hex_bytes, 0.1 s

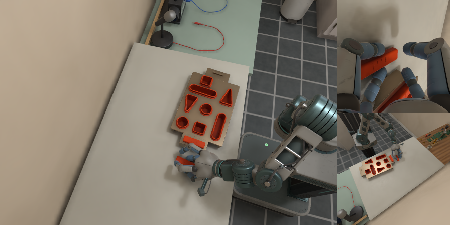R 72 925 225, -66 68 32, -13 -52 85, 50, tips 0 -34 158, 35 0 158, 0 35 158, -32 0 158. Base. Camera 961, 1 91 43, 100 -1 0

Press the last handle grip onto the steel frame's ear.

8047F7800800800800C0B8008288007DC8008008007DC80082F800807800800800
